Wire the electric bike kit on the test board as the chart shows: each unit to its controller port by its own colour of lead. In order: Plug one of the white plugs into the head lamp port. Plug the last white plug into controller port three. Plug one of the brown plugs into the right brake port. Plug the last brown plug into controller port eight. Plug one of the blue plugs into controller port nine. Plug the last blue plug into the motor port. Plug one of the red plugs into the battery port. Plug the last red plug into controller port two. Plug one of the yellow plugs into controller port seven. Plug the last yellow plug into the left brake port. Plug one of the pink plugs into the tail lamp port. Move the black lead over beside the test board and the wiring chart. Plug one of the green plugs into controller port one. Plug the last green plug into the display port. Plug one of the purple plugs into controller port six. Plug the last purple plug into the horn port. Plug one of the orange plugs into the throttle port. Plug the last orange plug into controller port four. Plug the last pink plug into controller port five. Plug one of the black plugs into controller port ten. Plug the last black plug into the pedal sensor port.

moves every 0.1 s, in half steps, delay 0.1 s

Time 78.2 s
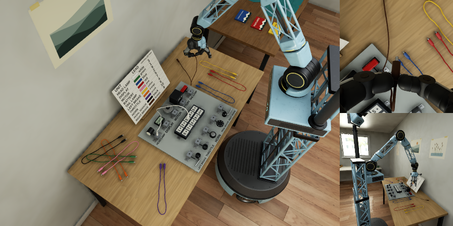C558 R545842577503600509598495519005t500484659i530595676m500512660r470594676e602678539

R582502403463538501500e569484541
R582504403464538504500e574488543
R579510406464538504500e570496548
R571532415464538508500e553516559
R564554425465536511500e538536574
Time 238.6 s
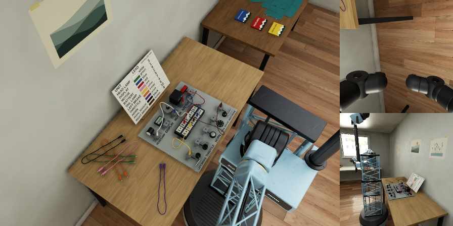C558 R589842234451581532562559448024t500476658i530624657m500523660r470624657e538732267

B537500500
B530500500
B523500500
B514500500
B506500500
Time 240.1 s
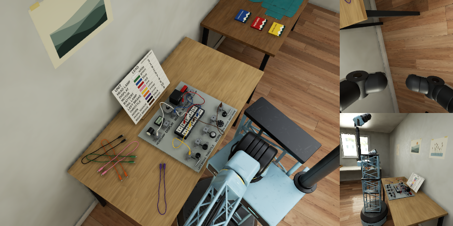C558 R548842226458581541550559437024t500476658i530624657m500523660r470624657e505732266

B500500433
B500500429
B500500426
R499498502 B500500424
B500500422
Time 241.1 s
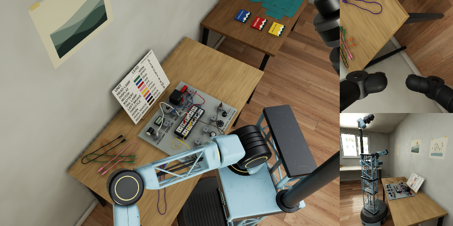C558 R476842272486581557509559420024t500476658i530624657m500523660r470624657e461732327

B500500425
B500500428
B500500432
B500500436
B500500441
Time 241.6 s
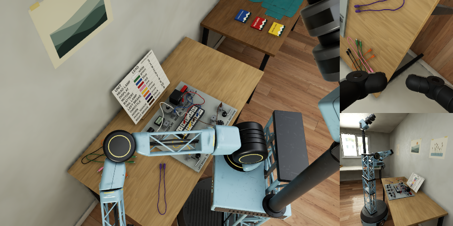C558 R453842307502581559487559420024t500476658i530624657m500523660r470624657e453732365

B500500446
B500500452
R501500498 B500500458
B500500465
B500500472
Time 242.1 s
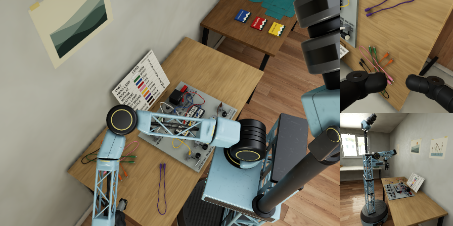C558 R444842333513581557473559424024t500476658i530624657m500523660r470624657e454732391

B500500479
R501500498 B500500487
hold
hold
hold
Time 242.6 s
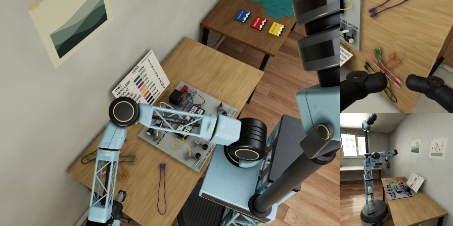C558 R442842341516581557469559425024t500476658i530624657m500523660r470624657e456732401

hold
R494508511497508501500
R486516522493520501500
R477528540488532501500
R470538554483542502500e516532583
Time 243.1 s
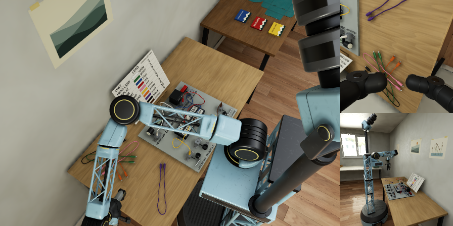C558 R440845344521583552461556427024t500476658i530624657m500523660r470624657e456733403

R462544568482554504500e524542605
R457544577480560508500e533540614
R456544581479562509500e541536616
R456544583478562511500e549538618
R456538588479562514500e558528618
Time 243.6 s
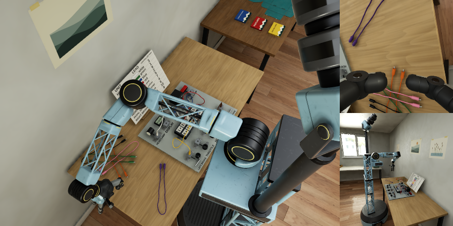C558 R430857362535591523425542448024t500476658i530624657m500523660r470624657e463743429

R456532588482562518500
R455520590484562518500
R454512589485562519500e574516604
R456512588488562523500e575520598
R461520583490562524500e573514585
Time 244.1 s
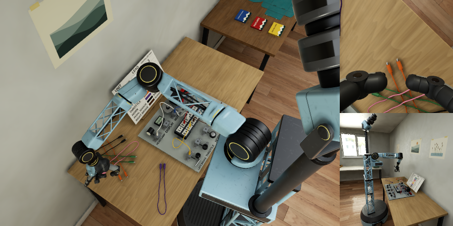C558 R418864385524597491403523495024t500476658i530624657m500523660r470624657e479748457

R467538568491562525500
R473558556494560524500
R479572545499558524500
R483582536500556525500e533534528
R488582528503552524500e524540519
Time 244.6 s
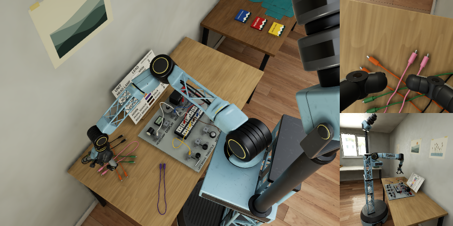C558 R409878401495598482412504548024t500476658i530624657m500523660r470624657e494752472

R489576526504548522500e513534509
R490560519504540518500e505526503
R494546511504528513500e503530499
R496526507504516509500
hold
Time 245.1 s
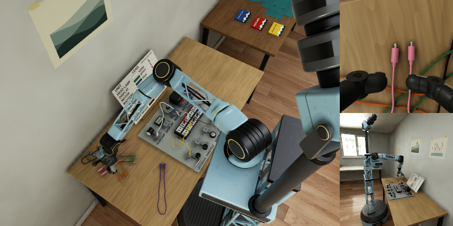C558 R406894407475596490435491576024t500476658i530624657m500523660r470624657e497762474

hold
R499500497500500500500
hold
hold
R497508496505500496500
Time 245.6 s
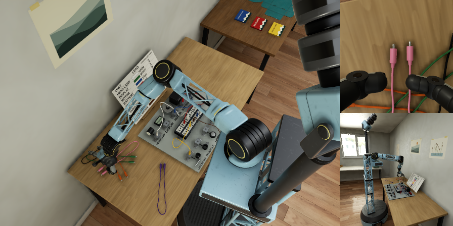C558 R406895407474596491437490577024t500476658i530624657m500523660r470624657e497763474

R491520491511502488500
R482538484517502480500
R475548478523502474500
R481546481521502477500e434528418
R489538487514500487500
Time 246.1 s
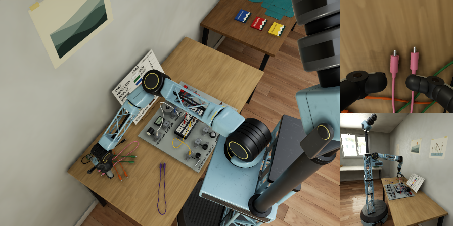C558 R402903404489599504436490576024t500476658i530624657m500523660r470624657e485765462

R497530496505500494500
R498522499
R505516491
R510506485
R516502482
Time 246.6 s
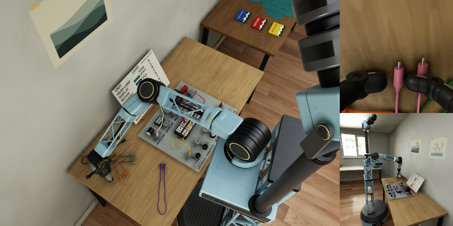C558 R402910402494599508436490576023t500476658i530624657m500522660r470624657e479770453

R520500479
R520500479e500500500
R516500483e502502501
R510500489e500502500
hold
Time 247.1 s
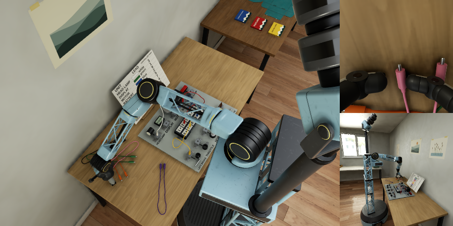C558 R407910397493599508436490576023t500476658i530624657m500522660r470624657e479770453

hold
hold
hold
hold
R500480500
